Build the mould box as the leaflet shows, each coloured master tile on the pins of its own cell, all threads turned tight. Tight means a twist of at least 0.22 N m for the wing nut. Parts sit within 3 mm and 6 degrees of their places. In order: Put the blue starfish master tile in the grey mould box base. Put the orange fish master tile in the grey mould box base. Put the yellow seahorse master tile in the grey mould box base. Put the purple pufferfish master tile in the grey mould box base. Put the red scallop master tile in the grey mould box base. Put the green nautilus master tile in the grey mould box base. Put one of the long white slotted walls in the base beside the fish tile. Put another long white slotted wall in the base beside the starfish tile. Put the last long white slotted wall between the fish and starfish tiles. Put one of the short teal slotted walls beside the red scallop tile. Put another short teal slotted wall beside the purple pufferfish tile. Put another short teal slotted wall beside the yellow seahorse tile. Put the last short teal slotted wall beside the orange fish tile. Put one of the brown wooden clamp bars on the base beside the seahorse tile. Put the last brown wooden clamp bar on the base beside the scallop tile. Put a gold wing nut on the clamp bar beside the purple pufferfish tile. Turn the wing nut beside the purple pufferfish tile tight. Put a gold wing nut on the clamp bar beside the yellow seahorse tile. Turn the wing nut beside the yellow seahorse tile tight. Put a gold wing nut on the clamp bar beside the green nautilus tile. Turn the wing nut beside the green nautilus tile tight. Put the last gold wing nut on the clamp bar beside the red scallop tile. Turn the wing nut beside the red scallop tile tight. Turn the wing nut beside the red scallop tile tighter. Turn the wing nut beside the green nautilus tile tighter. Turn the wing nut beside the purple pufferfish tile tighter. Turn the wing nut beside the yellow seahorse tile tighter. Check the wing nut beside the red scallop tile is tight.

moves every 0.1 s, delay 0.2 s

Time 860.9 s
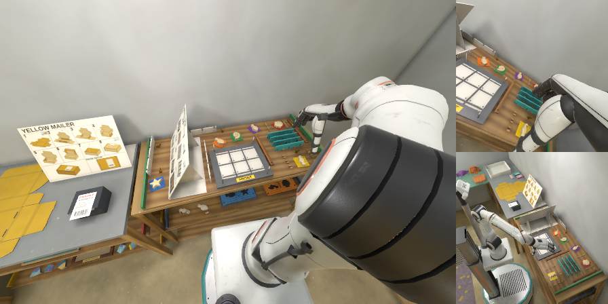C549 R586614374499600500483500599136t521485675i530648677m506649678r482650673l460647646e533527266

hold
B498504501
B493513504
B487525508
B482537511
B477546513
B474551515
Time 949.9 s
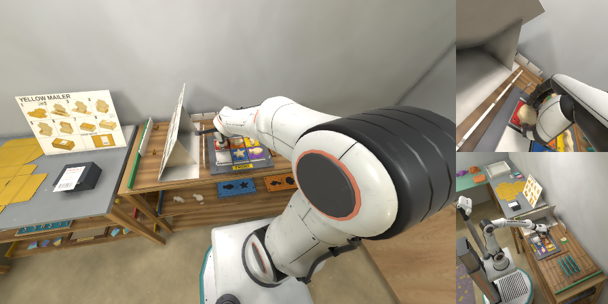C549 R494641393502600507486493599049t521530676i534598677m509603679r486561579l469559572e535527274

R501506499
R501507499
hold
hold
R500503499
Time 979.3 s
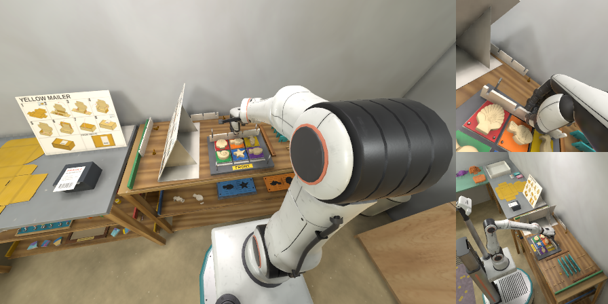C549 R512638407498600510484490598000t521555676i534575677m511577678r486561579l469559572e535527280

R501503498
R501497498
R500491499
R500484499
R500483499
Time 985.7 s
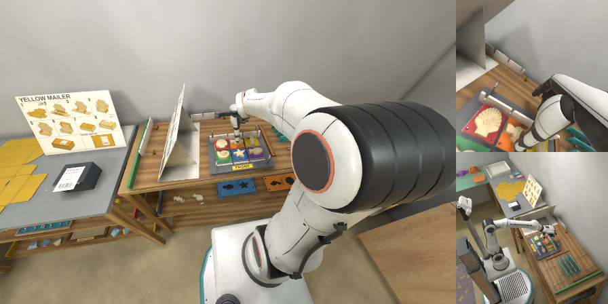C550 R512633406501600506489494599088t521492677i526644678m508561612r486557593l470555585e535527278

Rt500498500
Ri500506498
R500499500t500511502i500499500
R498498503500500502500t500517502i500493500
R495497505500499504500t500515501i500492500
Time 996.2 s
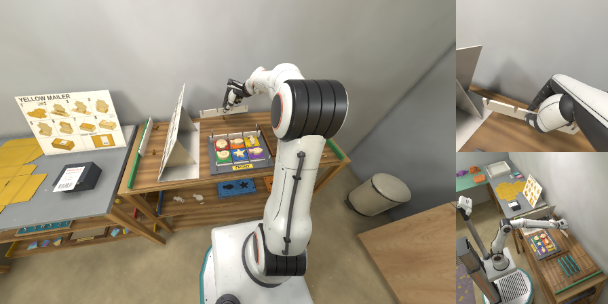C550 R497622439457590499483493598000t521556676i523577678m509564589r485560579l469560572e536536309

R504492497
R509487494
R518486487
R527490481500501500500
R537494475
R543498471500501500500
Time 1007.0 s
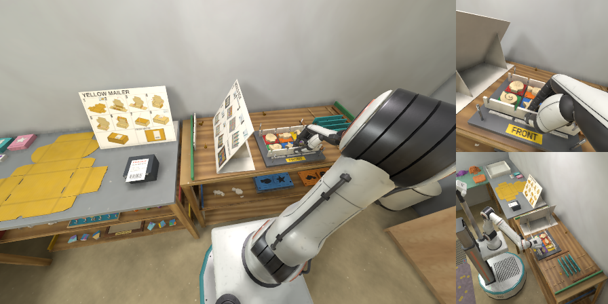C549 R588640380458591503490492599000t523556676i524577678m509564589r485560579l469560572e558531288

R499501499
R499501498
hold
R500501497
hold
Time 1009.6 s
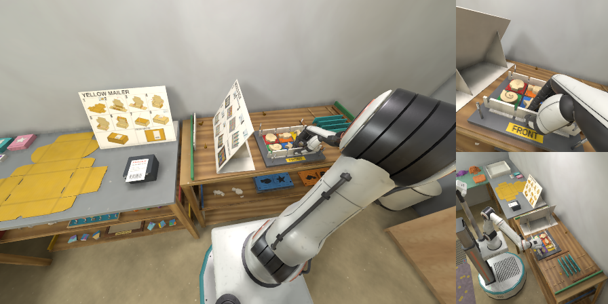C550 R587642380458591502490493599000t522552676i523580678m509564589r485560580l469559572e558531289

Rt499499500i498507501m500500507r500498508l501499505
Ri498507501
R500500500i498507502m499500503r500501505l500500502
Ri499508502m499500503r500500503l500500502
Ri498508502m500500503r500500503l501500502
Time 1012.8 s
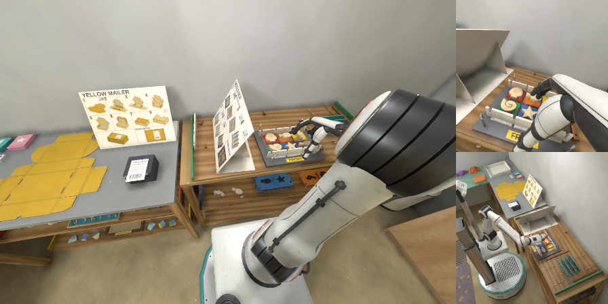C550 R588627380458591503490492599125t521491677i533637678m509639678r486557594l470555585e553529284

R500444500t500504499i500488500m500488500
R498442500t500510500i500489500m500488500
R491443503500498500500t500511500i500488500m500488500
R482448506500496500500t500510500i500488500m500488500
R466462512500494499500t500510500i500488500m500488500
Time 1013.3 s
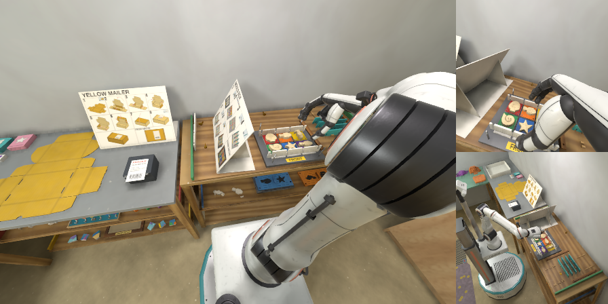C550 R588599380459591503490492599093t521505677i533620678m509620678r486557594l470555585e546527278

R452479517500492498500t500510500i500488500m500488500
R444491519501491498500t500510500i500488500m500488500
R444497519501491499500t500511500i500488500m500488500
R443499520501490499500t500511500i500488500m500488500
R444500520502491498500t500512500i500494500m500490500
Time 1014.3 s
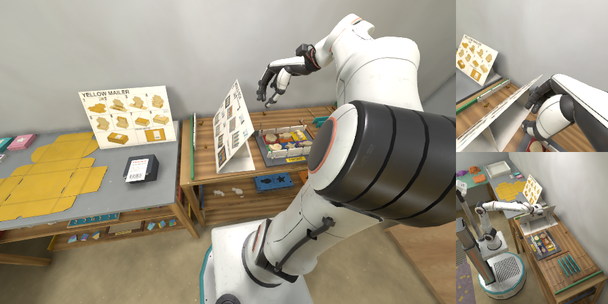C550 R537582397467594492460494592024t521541677i534586678m509586678r486557594l470555585e539527277

R443499519503491499500t500506500m500501500l501500500
R443500520503491499500t500501500m500501500r500500501
R443500519503491500500t500502500i500501500
R443500520503491500500t500502500
R443500519503491500500
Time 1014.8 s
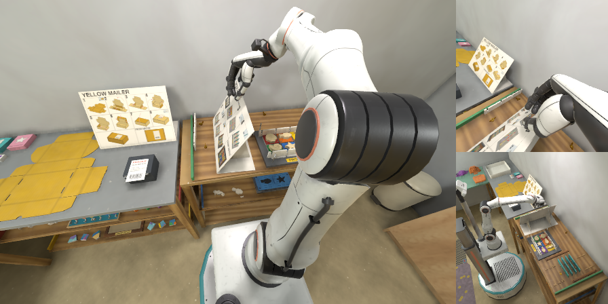C550 R506581407473596489444494583017t522546677i534585678m509585678r486557594l470555584e538528286

R443500519503491500500
R443500519503491500500
R445502519503490499500
R447506518504488499500
R455518515505483499500
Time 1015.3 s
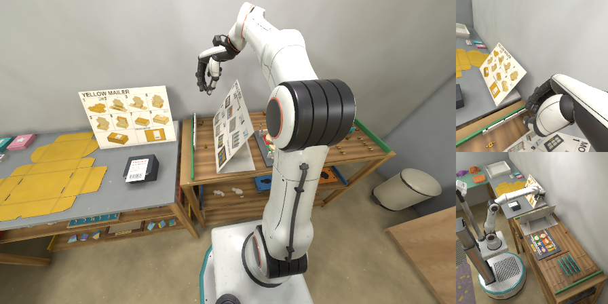C550 R475582417478597488430493571016t522548677i534585678m509585677r486557594l470555584e532533304

R465529511506478499500
R480537506506476499500
R493540502506476500500
R499541500506477501500
R501541500506477500500
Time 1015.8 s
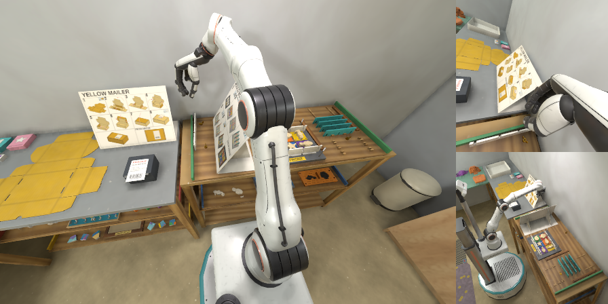C550 R454593424487599490409493542016t522548677i534585678m509585677r486557594l470555584e522546323

R501541499506477500500
R501541499505478501500
R502539499504484501500
R502537499502489500500
R501533499501494500500
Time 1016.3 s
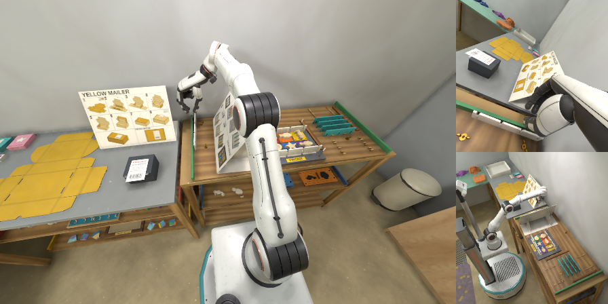C550 R453616424490599497401490497016t522548677i534585678m509585677r486557594l470555584e520556333

R501530499
R501523499
R501516499
R501508499
hold
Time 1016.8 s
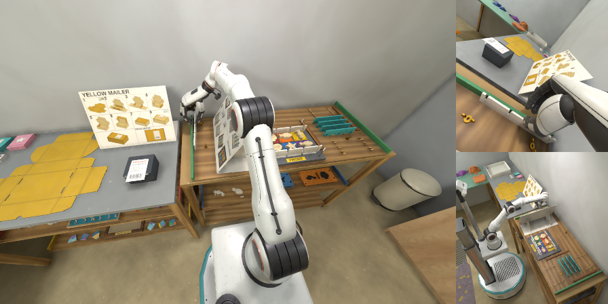C550 R453634424490599498401490486016t522548677i534585678m509585677r486557594l470555584e519560336

hold
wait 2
R501498499
R502498499
hold
hold
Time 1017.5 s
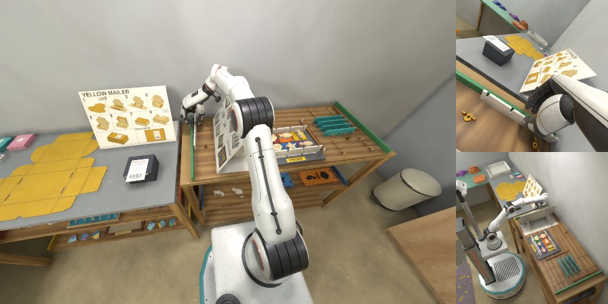C550 R453636424490599498401490487016t522548677i534585678m509585677r486557594l470555584e519560337

hold
R499503498
R497509497
R498513497
R500514498
R501511499
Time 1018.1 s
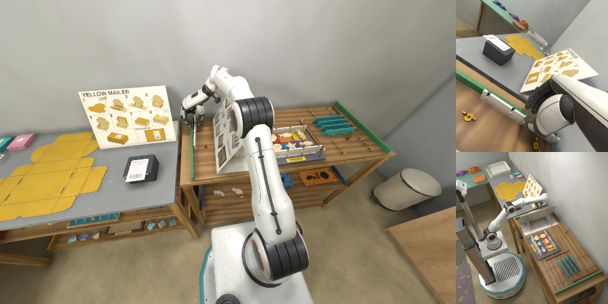C550 R453637424490599498401490487016t522548677i534585678m509585677r486557594l470555584e519560337

R501508499
R501504499
hold
hold
Rt500503500i500496500m500498501
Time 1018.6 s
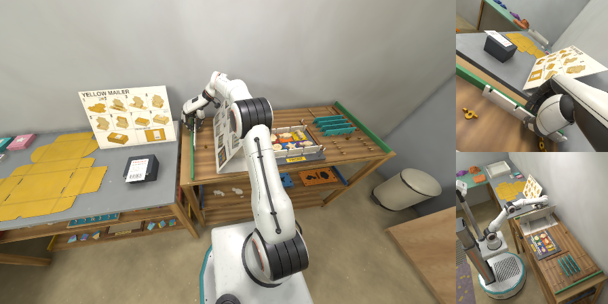C550 R453644424490599498401490487016t522548677i534585678m509585677r486557594l470555584e519561337

Rt500505500i500494500m500496501
Rt500505500i500494500m500495500
Rt499505500i500494500m500494500
Rt499505500i500494500m500494500
Rt499500500i500498500m500494500
Rt501508497i499495498m500497498r500500499
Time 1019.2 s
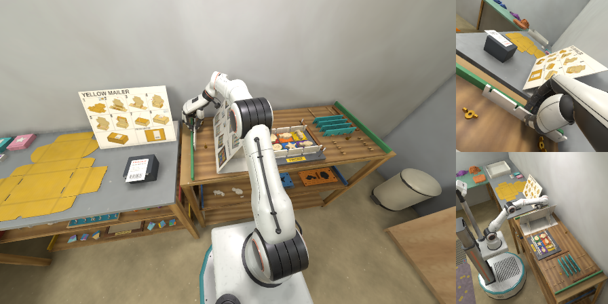C550 R453644424490599498401490487004t522553677i534579679m509579678r486557594l470555584e519561337

Rt502523492i497490496m499492495r500500496l500501497
Rt504535485i496485493m499487492l501500496
Rt504536484i496483492m499485491r500500496l501500496
Rt504536484i496482492m498484491r500500496l501501496
Rt504535485r500500496
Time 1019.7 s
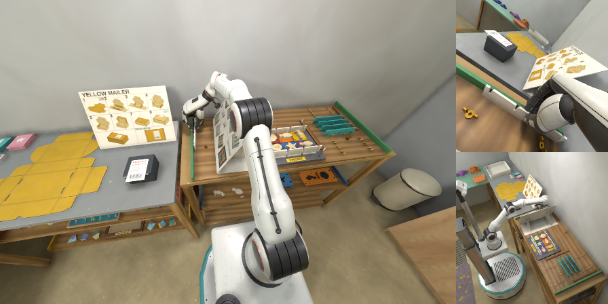C550 R453644424490599498401490487000t521555677i533576678m509577678r486557591l470556582e519561337

Rr500501496l500501497
Rr500501496l500501497
hold
R501498499r499501496l500501497
R501491499
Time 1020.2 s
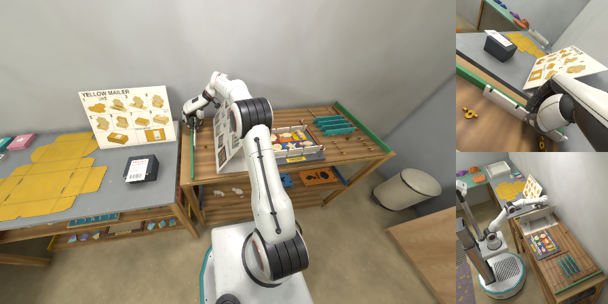C550 R453644424490599498401490487000t521556676i533576678m507577678r486558585l470557576e519561337

R501482499
R500471499500501500500r500502498l500501499
R500462499500502500500
R501453499500507500500
R501448499500512500500
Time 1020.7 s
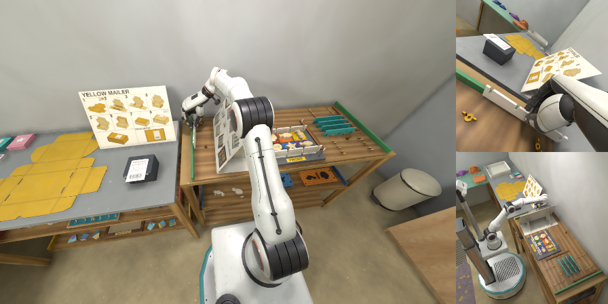C550 R453637424490599498401490487000t521556676i533577678m507577678r486559580l469559573e519559336

R501442499500516500500
R501440499500520500500
R501439499500521500500
R501440498501521500500
R501440498501521500500
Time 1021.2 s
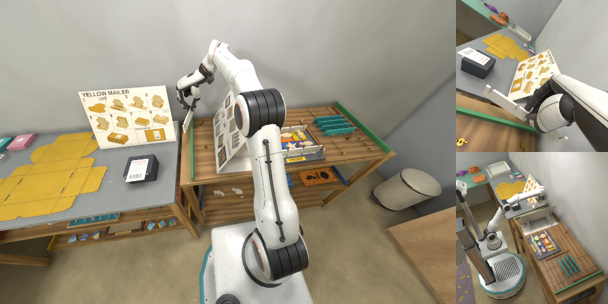C550 R453608424490600500401490512000t521556676i533577678m507577678r486560580l469559572e521548325

R502440498501521500500
R512444496501521500500
R525450494501521500500
R542466491501518500500
R553484489501514500500
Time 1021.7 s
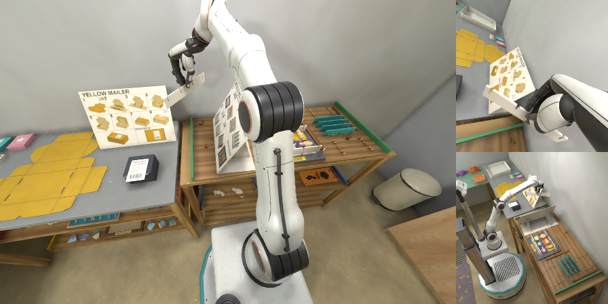C550 R455576423491600504414490551000t521556676i533577678m507577678r486560580l469559572e523539313

R559494488500511500500
R559497487500510499500
R559500487500509499500
R558500487499509499500
R560500487499509498500
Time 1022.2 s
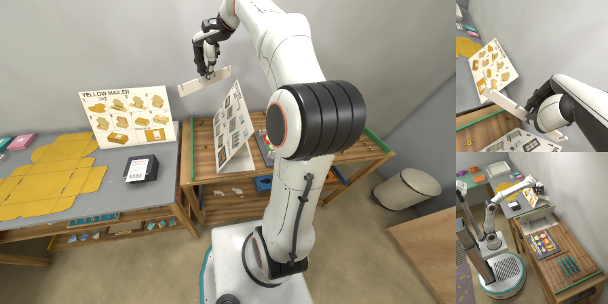C550 R482567419492599507432489572000t521556676i533577678m507577678r486560580l469559572e532530294

R560500487499509498500
R558499488499509499500
R559499488499510499500
R559500488499510499500
R559500488499509498500
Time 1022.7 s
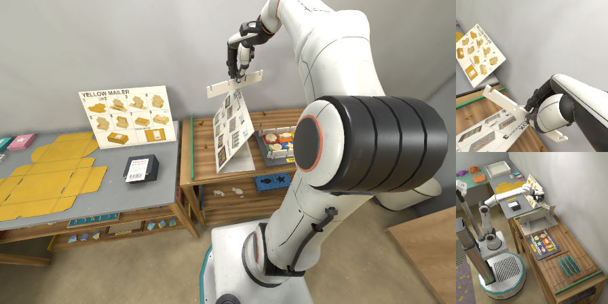C550 R511567413493599509444489582000t521556676i533576678m507577678r486560580l469559572e537527281

R559500488499509498500
R559500488499509499500
R558500488499509499500
R558500488499510499500
R559501488499510498500
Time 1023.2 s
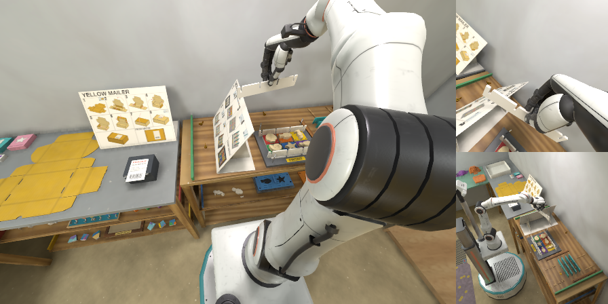C550 R547567406494599510462489592000t521556676i533576678m507577678r486560580l469559572e538527275

R556504489499509498500
R551514490500508499500
R543526492500507499500
R526536495499504499500
R512543498
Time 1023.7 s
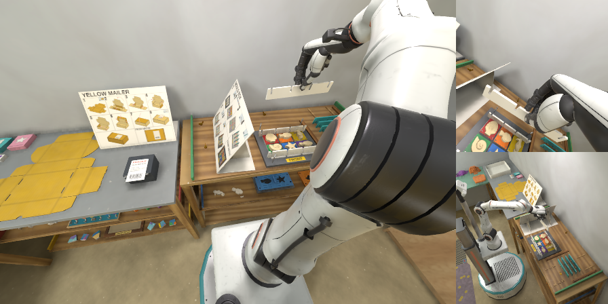C550 R577570400496599510479489597000t521556676i533576678m507577678r486560580l469559572e540527275

R503545499
R500544500
R499544500
R499544499
R499542499
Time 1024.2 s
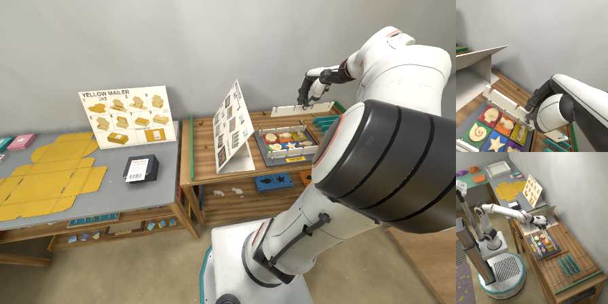C550 R585590399497599510483490598000t521556676i533576678m507577678r486560580l469559572e540527275

R500540499
R500538500
R500534500
R499529499
R499526499t504535485i496481492r499501499
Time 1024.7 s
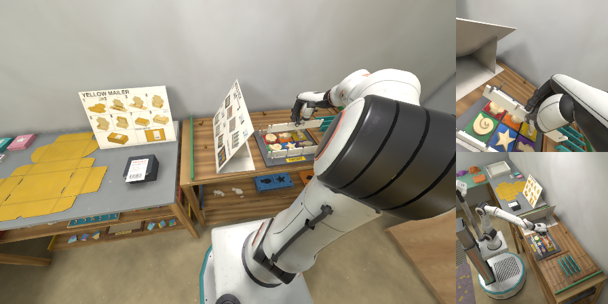C550 R585615399497600509483490598000t521556676i533576678m507577678r486560580l469559572e542527278

R499520499
R500515499
R500508499
hold
hold
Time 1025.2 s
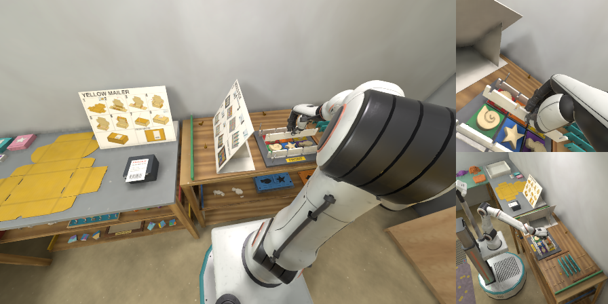C550 R584629399497600510483490598000t520556676i532577678m507577678r485561579l469559572e545528282

hold
hold
hold
R499499500
R499500500
R499500500
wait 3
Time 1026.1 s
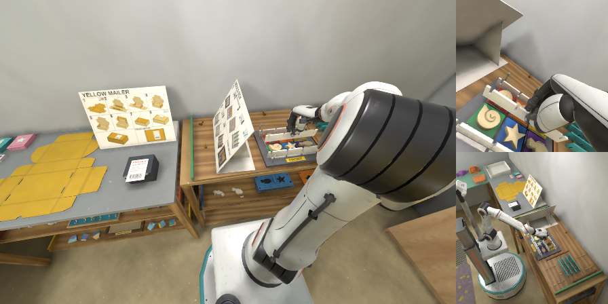C550 R584630399497599510483490598000t520556676i532577678m507577678r485561579l469559572e545528282

R498506500500501500500
R497513500
R498515501
R499511501500500500500
R500507500
R500503500
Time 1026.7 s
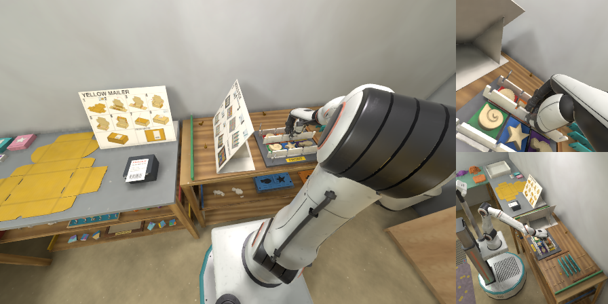C550 R583634400497600510484490598000t520556676i532577678m507577678r485561579l469559572e546528284

R500501499
R500500497
R500501496
R500501496
R500501496
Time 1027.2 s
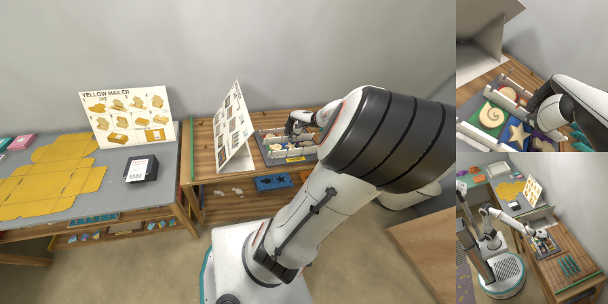C550 R583637399497600509484490598000t520556676i532577678m507577678r485561579l469559572e546528285

R500502497
R500501500t503535485
R500501501
R499502501
R499502501
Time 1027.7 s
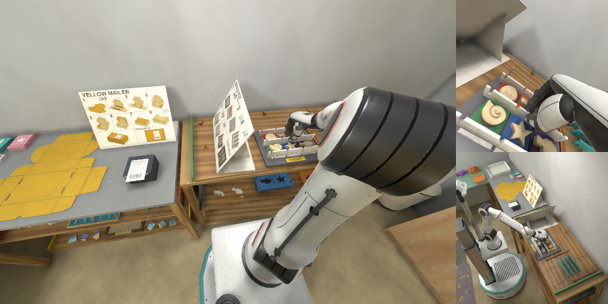C550 R583637398497600509484490598000t520556676i532576678m507577678r485561579l469559572e546528284

R500503501
R500503500
hold
hold
Rt501518494i499490496m501492496
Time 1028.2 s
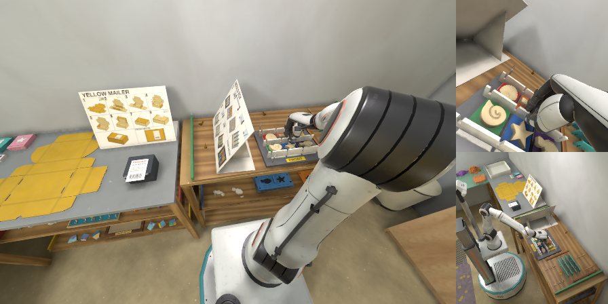C550 R583639399497600509484490598000t520556676i532576678m507577678r485561579l469559572e547528285

R500501499t501500500i500499500m500499500
Rt500499500i500501500m499501500
Rt500499500i499502500m499502500
Rt500498499i499502499m500502499
Rt500497500i500502500m500502500
Rt500492500i500508500m501507500r500500504l501498503
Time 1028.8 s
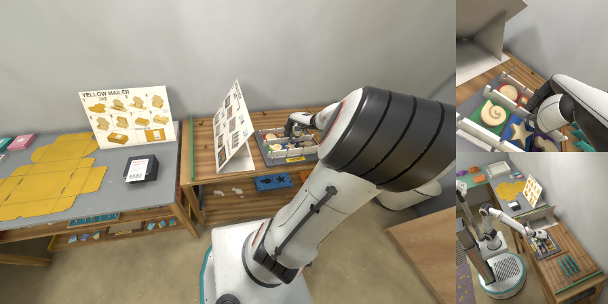C550 R583639399497600509484490598004t520554676i532579678m507579678r485561579l469559572e547528285

Rt501490501i501507500r500498505l500498504
Rt501490501i501504500m501504500r500497510l501497508
Rt501491502m501501500l501499505
Rt501492502m501500500r500500505
Rt500492502r500500503l501500502
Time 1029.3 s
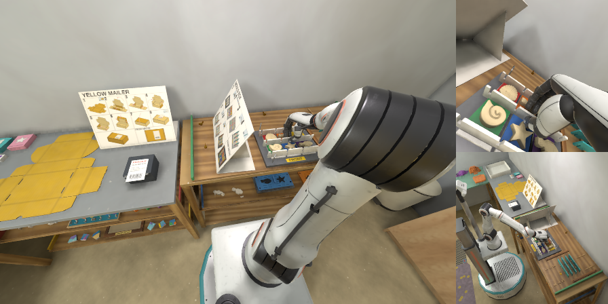C550 R583639399497600509484490598016t521549675i533587678m508586678r485558588l469556579e547528285

Rt500492502r500500503l500500502
Rl500500502
Rr500500502l500500502
R500498498t500497501i500499500l501499502
R500490499t500504499i500496499m500497499r500500499l501499500
R499479503t501515496i499492497m500493497r500500496l501500497
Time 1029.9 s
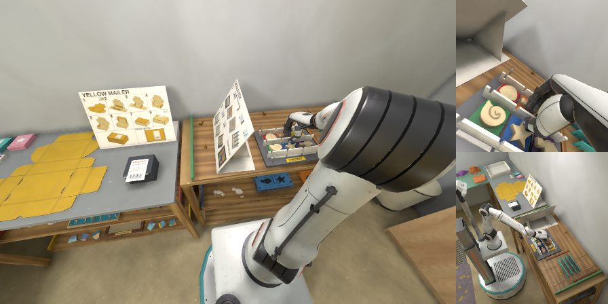C550 R583639399497600509484490598018t522547676i533586678m509586678r486558593l469556583e547528285

R496468508t502524492i498489496m499489495r500500496l501501496
R491467520t499496501i501502501m500501501r500500502l500500502
R486473536t499491503i501505502m500504502r500500503
R482484547t499490504m501505503r500500499l501500500
R481493552t500497501r500500501l501500501
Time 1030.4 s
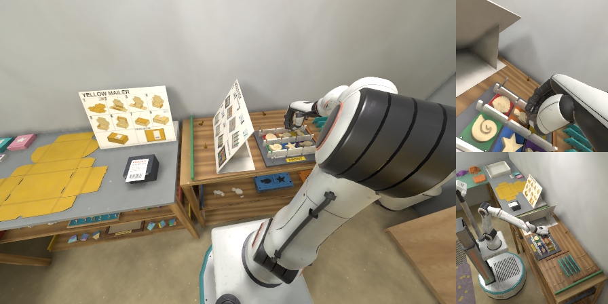C549 R581625406497600509484490598003t522556674i533581677m508581676r486557592l470555583e545528284

R481498550t500505499i500497500m500497500r500500498l501500499
R484500541502500499500t500499501i501501501m500500501r500500502l500500502
R487499532
R491499522i500502500m500502500
R495499513
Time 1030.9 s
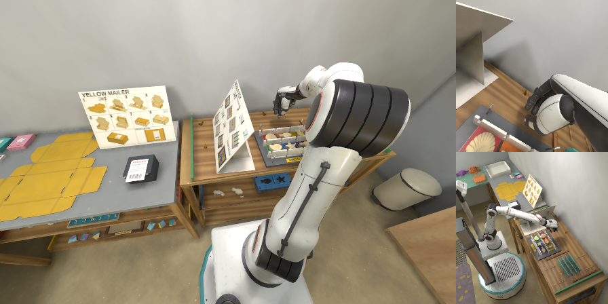C550 R572623429498600508483492598007t522553676i533582678m509582678r486557592l470555583e548533300

hold
hold
hold
hold
B500497500
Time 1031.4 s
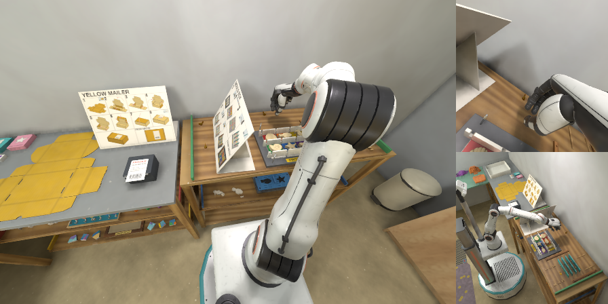C550 R570623436498600509483491598012t521550677i533583678m509583678r486557594l470555585e549534304

B500490500
B500479500
B500468500
B500459500
B500451500
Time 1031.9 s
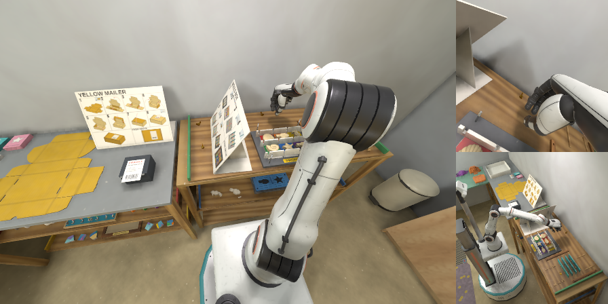C550 R570623436499600510483490598012t521550677i533583678m509583678r486557594l470555585e548534304

B500444500
B500440500
B500436500
B500435500
B500435500
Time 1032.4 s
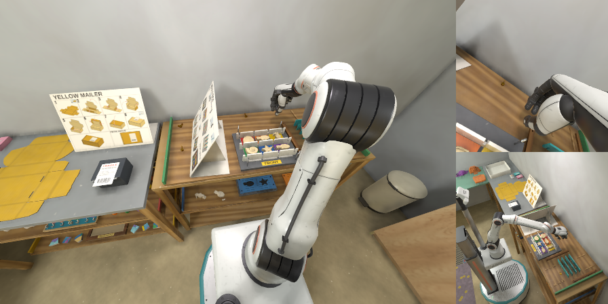C550 R570623436498600510483490598012t521550677i533583678m509583678r486557594l470555585e545534303

B501438500
B501443500
B500448500
B500457500
B500466500
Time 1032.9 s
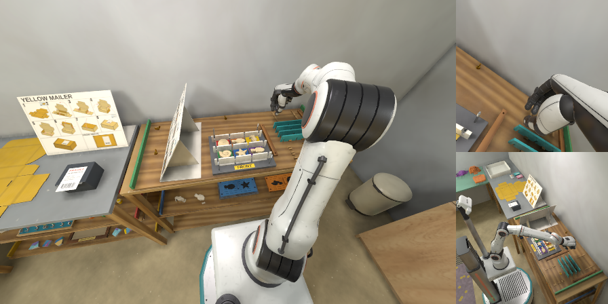C550 R569623436498600509483490598012t521550677i533583678m509583678r486557594l470555585e546534303

B500476500
B500487500
hold
hold
hold
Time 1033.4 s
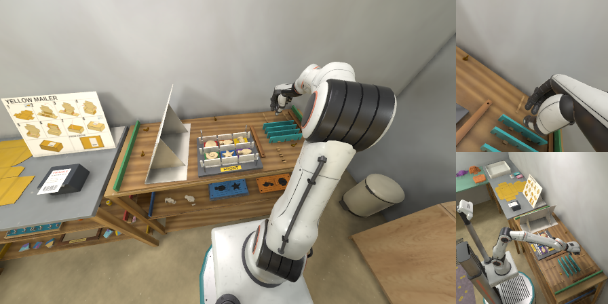C550 R569623436498600510483490598012t521550677i533583678m509583678r486557594l470555585e548534304

hold
R501506498
R502513498
R502521498
R501525498
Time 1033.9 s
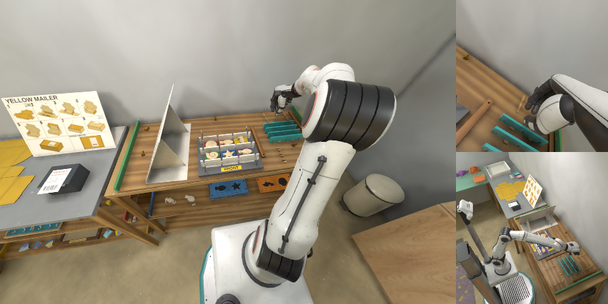C550 R570625436498600509483490598012t521550677i533583678m509583678r486557594l470555585e549534304

R500523498
R500515499
R500507499
hold
hold
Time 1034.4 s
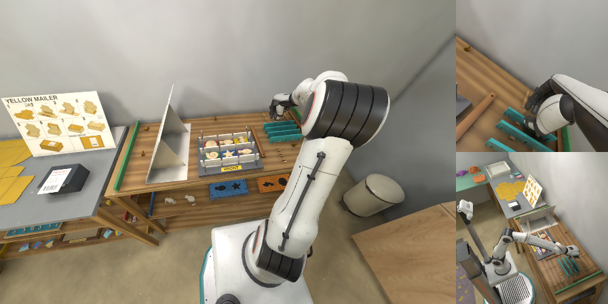C550 R570636435498600509483490598012t521550677i533583678m509583678r486557594l470555585e550536307

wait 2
R499504499500500501500
R499509500
R500512500
R499512500501500500500
R499511499
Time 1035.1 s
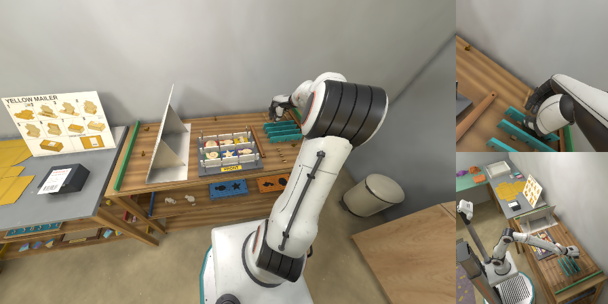C550 R570638436497600509484490598012t521550677i533584678m509583678r486557594l470555585e551537308

R500508499
R500503499
R500500499
hold
hold
